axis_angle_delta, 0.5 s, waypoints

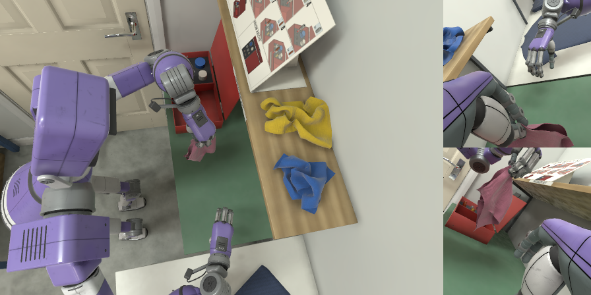R 465 -175 181, 16 47 -87, 28 82 50, 62, tips 15 8 125, 21 85 125, 4 85 125, -12 86 121. L 421 66 330, 0 0 -100, -58 81 0, 0, tips 15 -42 124, 23 -53 125, 6 -51 126, -13 -47 122. Base. Camera 364 -247 1113, 15 34 -93, 98 -15 11

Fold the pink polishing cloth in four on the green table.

right position: -0.1 0.1 0.0; gripper: 6.2; thumb: 0.0 0.0 0.0; index: 0.0 0.0 0.0; middle: 0.0 0.0 0.0; ring: 0.0 0.0 0.0
left position: 0.0 0.0 0.2; rotation: -0.41 -0.80 -0.44 0.2; thumb: 0.6 -3.6 -2.2; index: -0.4 2.1 -1.1; middle: -0.1 1.4 -0.8; ring: 0.0 0.0 0.0
base: 0.0 0.0 0.0
